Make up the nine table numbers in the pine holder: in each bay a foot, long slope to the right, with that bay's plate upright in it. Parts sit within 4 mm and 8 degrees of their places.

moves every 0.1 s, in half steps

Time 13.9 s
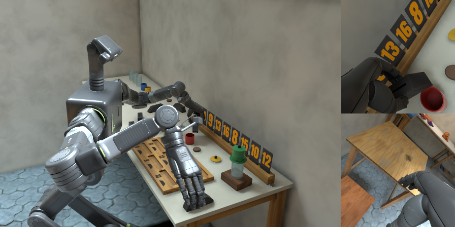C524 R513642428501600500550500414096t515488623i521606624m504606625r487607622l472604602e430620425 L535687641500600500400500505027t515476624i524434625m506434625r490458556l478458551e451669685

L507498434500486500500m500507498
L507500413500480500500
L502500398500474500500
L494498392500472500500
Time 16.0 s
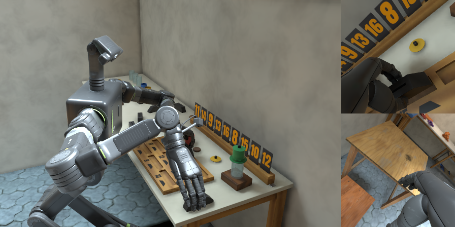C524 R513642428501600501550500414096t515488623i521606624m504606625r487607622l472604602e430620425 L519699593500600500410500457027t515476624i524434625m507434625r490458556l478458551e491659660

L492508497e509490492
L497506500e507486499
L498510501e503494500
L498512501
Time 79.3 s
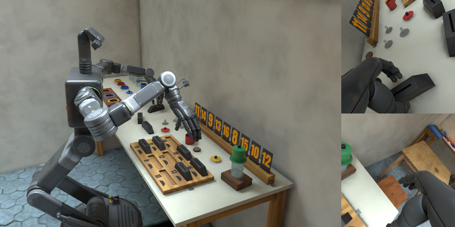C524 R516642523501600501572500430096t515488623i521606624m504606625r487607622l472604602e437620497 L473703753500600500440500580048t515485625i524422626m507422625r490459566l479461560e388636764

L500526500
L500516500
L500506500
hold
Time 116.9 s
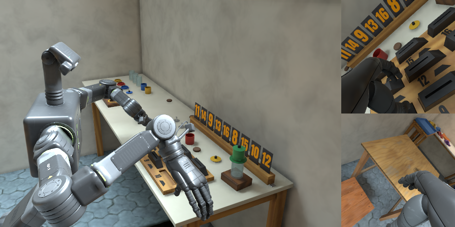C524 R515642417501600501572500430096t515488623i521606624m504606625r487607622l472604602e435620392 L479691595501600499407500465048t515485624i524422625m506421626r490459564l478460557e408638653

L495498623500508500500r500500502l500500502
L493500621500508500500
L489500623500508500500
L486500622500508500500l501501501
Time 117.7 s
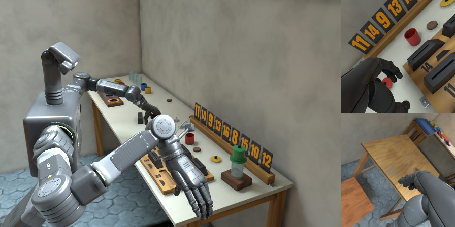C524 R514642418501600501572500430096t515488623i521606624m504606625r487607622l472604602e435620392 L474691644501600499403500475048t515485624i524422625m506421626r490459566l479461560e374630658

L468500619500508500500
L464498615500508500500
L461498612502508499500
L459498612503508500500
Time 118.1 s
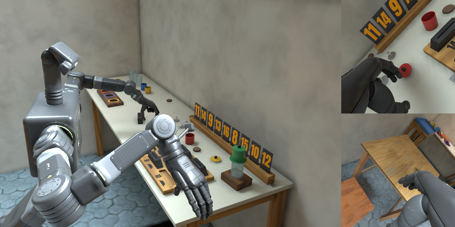C524 R514642418501600501572500430096t515488623i521606624m504606625r487607622l472604602e435620392 L467691670501600499402501481048t515485624i524422625m506421626r490459566l479461560e367628657

L454500613501508502500
L453500611500508500500
L453502611500508500500
L453504608501508502500
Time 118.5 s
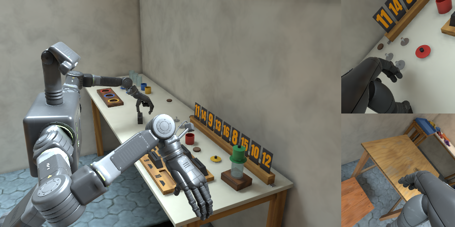C524 R514642418501600501572500430096t515488623i521606624m504606625r487607622l472604602e435620392 L458691690501600499401500485048t515485624i524422625m506421626r490459566l479461560e366628657

L455510604501508502500
L460520595503508500500
L472530566
L486536536
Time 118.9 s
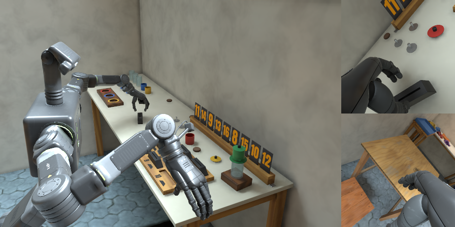C524 R514642418501600501572500430096t515488623i521606624m504606625r487607622l472604602e435620392 L449695712500600499400500491048t515485624i524422625m506421626r490459566l479461560e373631658

L495524512
hold
hold
hold
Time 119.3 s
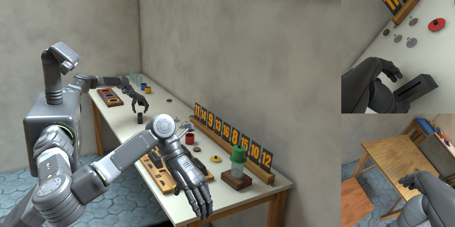C524 R514642418501600501572500430096t515488623i521606624m504606625r487607622l472604602e435620392 L448699713500600500400500491048t515485624i524422625m506421626r490459566l479461560e375632658

hold
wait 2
L502498496
L503498495
hold
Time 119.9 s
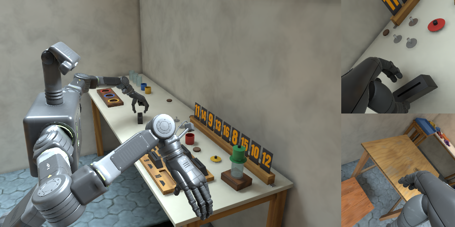C524 R514642418501600501572500430096t515488623i521606624m504606625r487607622l472604602e435620392 L448698713500600500400500491048t515485624i524422625m506421626r490459566l479461560e374632658

hold
hold
L499512498
L499526498
L499540498
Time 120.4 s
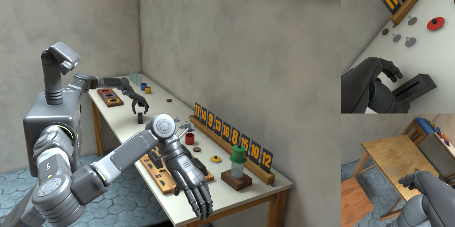C524 R514642418501600501572500430096t515488623i521606624m504606625r487607622l472604602e435620392 L448700713500600500400500491048t515485624i524422625m506421626r490459566l479461560e375632658

L500544500
L500530500
hold
hold
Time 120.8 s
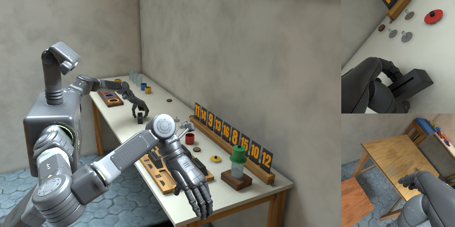C524 R514642418501600501572500430096t515488623i521606624m504606625r487607622l472604602e435620392 L448707713500600500400500491048t515485624i524422625m506421626r490459566l479461560e377634658

hold
hold
Lt500497500i500503500m500504499
Lt500495500i500505500m500506499
Lt500495500
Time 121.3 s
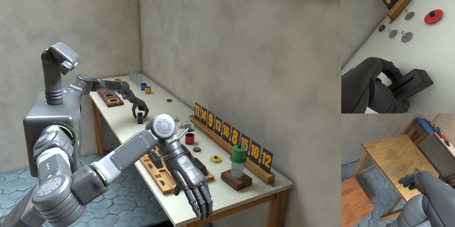C524 R514642418501600501572500430096t515488623i521606624m504606625r487607622l472604602e435620392 L448707713500600500400500491041t515482624i524425625m506426625r490459566l479461560e377634658

Lt500496500i500505500m500505500
Lt500496500i500505500m500504500
Lt500496500i500505500m500504500
Lt500496500i500505500m500504500
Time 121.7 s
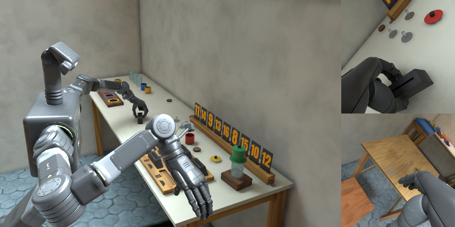C524 R514642418501600501572500430096t515488623i521606624m504606625r487607622l472604602e435620392 L448707713500600500400500491033t515478624i524430625m506430625r490459566l479461560e377634658

Lt500496500i500505500m500504500
Lt500501500i499500500m500504500
Lt500496499i499502499m500501499
Lt501489498i499504499m500503499r500500498l500500498
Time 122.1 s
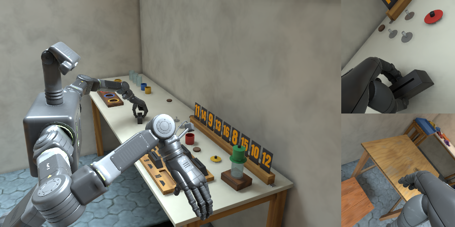C524 R514642418501600501572500430096t515488623i521606624m504606625r487607622l472604602e435620392 L448707713500600500400500491030t515477624i523433625m506433625r490459566l479461560e377634658

Lt501482496i499508498m500505498r500500497
L502496499t501482496i499508498m500507498l501500497
L502480499i499510498m500508498r500500497
L502460496r500500497l501499497
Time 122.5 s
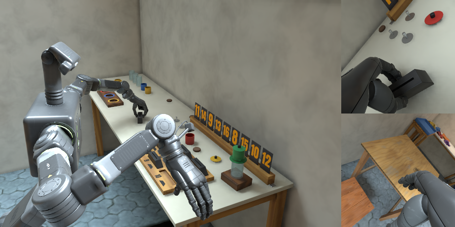C524 R514642418501600501572500430096t515488623i521606624m504606625r487607622l472604602e435620392 L448705713500600500400500491027t515475624i524433625m507433625r491459563l479461557e377634658

L502432487500504500500m499508497
L505412475500510500500m499508497r499500497l500500498
L512420450500520500500l500500498
L520442428500532500500t502483495r500500497l500500498
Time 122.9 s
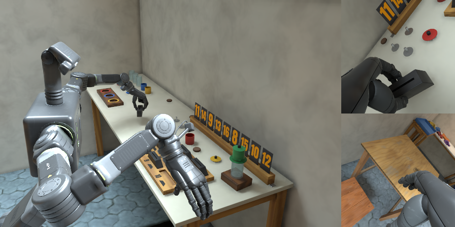C524 R514642418501600501572500430096t515488623i521606624m504606625r487607622l472604602e435620392 L450691706500600500400500501027t515475624i524433626m506433625r490460559l479460554e371630658

L524468417500538500500
L525484415500540500500r500499498l500499498
L524494414498540501500
L522498415498540501500
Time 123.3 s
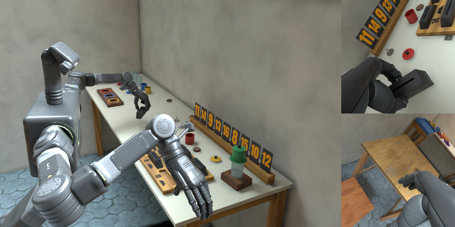C524 R514642418501600501572500430096t515488623i521606624m504606625r487607622l472604602e435620392 L455688689500600500404500528027t515475624i524433626m506433625r490459557l479459552e369629657

L524498417499540498500r500499499l500499499
L524498417499540498500
L524498417498540501500
L524498414498540501500r499499499
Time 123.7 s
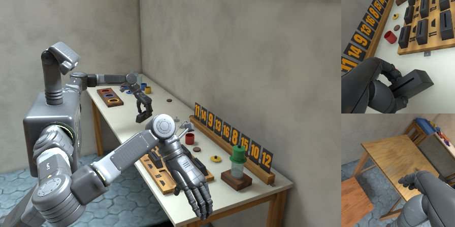C524 R514642418501600501572500430096t515488623i521606624m504606625r487607622l472604602e435620392 L459688674500600500414500551027t515475624i524433626m506433625r490458556l478459551e371629658

L524498417500540500500
L522498418500540500500
L522500415500540500500
L522498418498540501500
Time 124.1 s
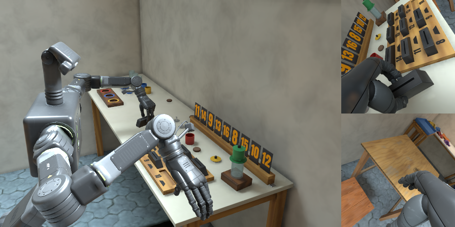C524 R514642418501600501572500430096t515488623i521606624m504606625r487607622l472604602e435620392 L463688657500600501432500573027t515475624i524433626m506433625r490458556l478458551e376631658

L524498417498540501500e541508502
L524498417500540500500
L522498415499540498500
L522498415499540498500
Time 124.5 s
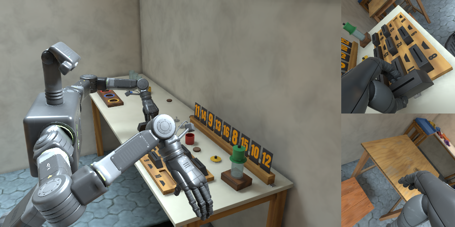C524 R514642418501600501572500430096t515488623i521606624m504606625r487607622l472604602e435620392 L469688638500600500458500591027t515475624i524433626m506433625r490458556l478458551e384633658

L524498417500540500500
L524498417500540500500
L522498418498540501500
L521498417498540501500e569508486
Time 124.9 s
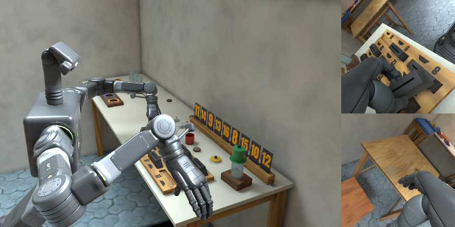C524 R514642418501600501572500430096t515488623i521606624m504606625r487607622l472604602e435620392 L473688621500600500485500599027t515475624i524433626m506433625r490458556l478458551e396637657

L521498417500540500500e569506483
L522498418500538500500e571506479
L524498417500538500500
L522498415500540500500
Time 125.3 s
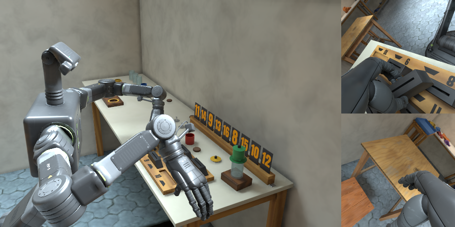C524 R514642417501600501572500430096t515488623i521606624m504606625r487607622l472604602e435620392 L478688607500600500509500600027t515475624i524433626m506433625r490458556l478458551e411638652

L521498417499540498500
L522498418499540498500
L522498418500540500500
L521498417500540500500e578502447
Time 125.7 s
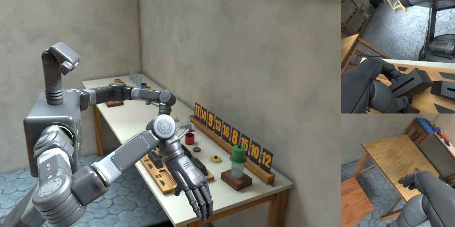C524 R515642417501600501572500430096t515488623i521606624m504606625r487607622l472604602e435620392 L483688587500600500540500592027t515475624i524433626m506433625r490458556l478458551e427641644

L519498418500540500500e574498442
L519498418499540498500e575496436
L521498419500540500500e571502429
L521498419500538500500e568502423
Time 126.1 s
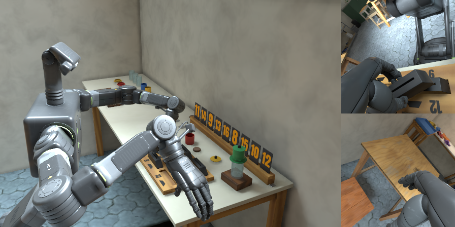C524 R515642417500600501572500430096t515488623i521606624m504606625r487607622l472604602e435620392 L487688573500600500562500579027t515475624i524433626m506433625r490458556l478458551e442640631

L519498418500538500500e563500417
L519498418500540497500e559498412
L521500419500540497500e556496405
L521508419499540498500e551498399
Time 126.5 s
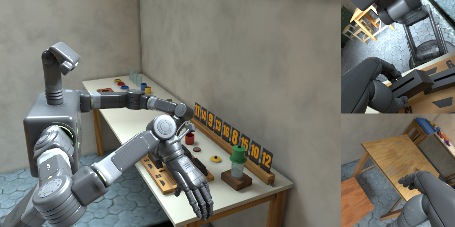C524 R515642417501600501572500430096t515488623i521606624m504606625r487607622l472604602e435620392 L492688554500600500583500556027t515475624i524433626m506433625r490458556l478458551e454640614

L521526419500534500500e542506396
L517544425500528500500e532516399
L511548451500516500500
L503542479
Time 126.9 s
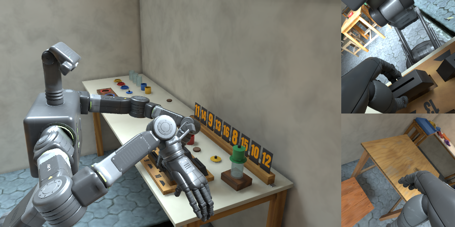C524 R515643417500600501572500430096t515488623i521606624m504606625r487607622l472604602e435620392 L496697541500600500591500541027t515475624i524433626m506433625r490458556l478458551e460643595

L499526498
hold
hold
hold
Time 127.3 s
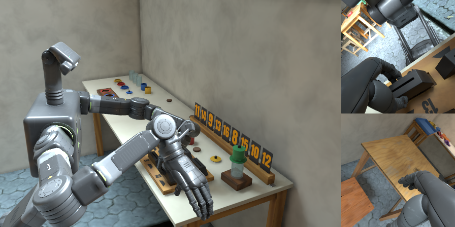C524 R515642418501600501572500431096t515488623i521606624m504606625r487607622l472604602e435620392 L496699541500600500591500542027t515475624i524433626m506433625r490458556l478458551e460645594

hold
hold
L495496504
hold
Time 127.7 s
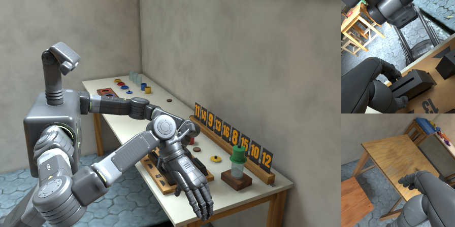C524 R515642417501600501572500430096t515488623i521606624m504606625r487607622l472604602e435620392 L495699541500600500591500542027t515475624i524433626m506433625r490458556l478458551e460645594

hold
L497498503
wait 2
L497502503501500504500
L497506503502500506500
